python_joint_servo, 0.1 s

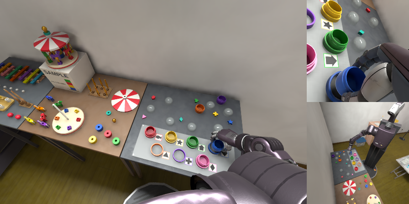R joints -50 30 34 118 65 -50 -34, 226 -365 59, 0 0 -100, 97 26 0, 40, tips 13 11 104, 20 64 106, 5 64 105, -8 36 47, -18 35 43. Torso joints 718. Base. Head -20 54. Camera 117 -28 679, 55 -20 -81, -34 -94 0
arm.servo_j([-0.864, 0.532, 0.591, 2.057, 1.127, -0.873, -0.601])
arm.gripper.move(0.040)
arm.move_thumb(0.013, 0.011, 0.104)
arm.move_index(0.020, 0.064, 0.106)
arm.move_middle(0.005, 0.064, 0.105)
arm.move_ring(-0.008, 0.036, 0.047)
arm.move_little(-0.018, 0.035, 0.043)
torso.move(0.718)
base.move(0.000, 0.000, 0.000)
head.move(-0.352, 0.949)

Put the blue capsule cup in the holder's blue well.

arm.servo_j([-0.849, 0.528, 0.569, 2.026, 1.125, -0.857, -0.622])
arm.gripper.move(0.026)
arm.move_thumb(0.014, 0.027, 0.102)
arm.move_index(0.019, 0.056, 0.104)
arm.move_middle(0.005, 0.055, 0.103)
arm.move_little(-0.018, 0.034, 0.043)
head.move(-0.350, 0.947)
